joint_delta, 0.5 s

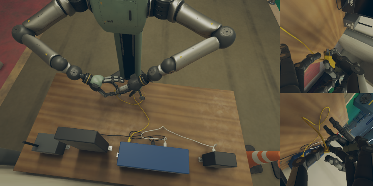R joints 67 53 -82 118 -30 8 21, 481 16 961, 10 87 -47, -65 42 63, 8, tips 0 -14 144, 23 78 145, 0 12 146, -23 78 145. L joints 94 59 -112 125 -20 1 -84, 488 42 964, 25 -78 -58, 47 -42 78, 27, tips 0 23 145, 23 -96 135, 0 -21 146, -23 -95 135. Torso joints 711. Base. Camera 877 180 1724, -47 -3 -88, -11 99 2

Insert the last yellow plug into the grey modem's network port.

R501545506526491474504492t500523488i500500501m500465479r500500500 L590624539558396576505501t500500500i500493494m500499500r500493494 B500500500
